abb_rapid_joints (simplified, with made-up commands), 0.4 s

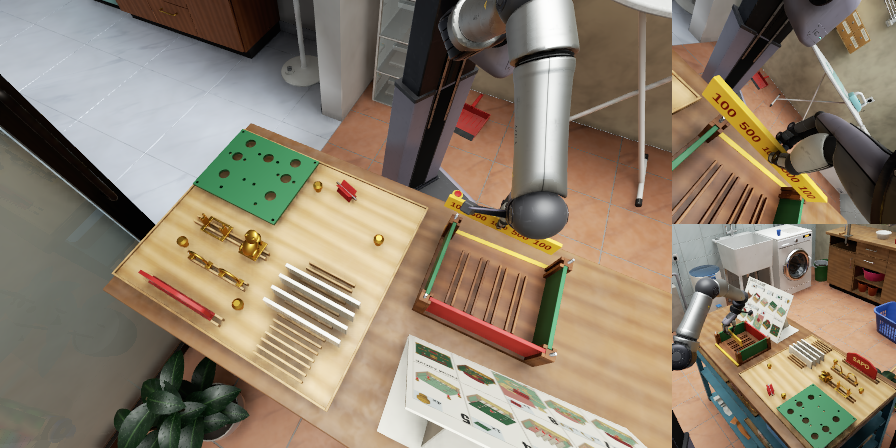R joints 141 24 -22 84 16 -83 -154, 412 -322 165, 2 1 -100, -44 90 0, 3, tips 12 32 105, 20 47 105, 5 47 105, -9 35 47. Torso joints 748. Base. Camera 521 -757 748, -42 24 -88, 53 85 -3
MoveAbsJ [141.5,23.9,-21.8,84.2,16.4,-83.2,-153.7], v10, fine, tool0;
g_MoveTo 2.9;
Set_thumb [12.3,31.6,104.5];
Set_index [20.4,46.8,105.3];
Set_middle [5.4,47.3,105.3];
Set_ring [-8.8,35.5,46.9];
Set_torso [748.1];
Set_base [0.0,0.0,0.0];

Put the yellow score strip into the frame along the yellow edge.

MoveAbsJ [135.5,20.2,-14.7,80.2,18.2,-82.8,-152.2], v150, fine, tool0;
g_MoveTo 0.0;
Set_thumb [14.5,48.9,97.6];
Set_index [18.4,38.5,102.2];
Set_middle [4.5,40.1,101.5];
Set_ring [-8.7,35.5,46.8];
Set_base [0.1,0.0,0.0];
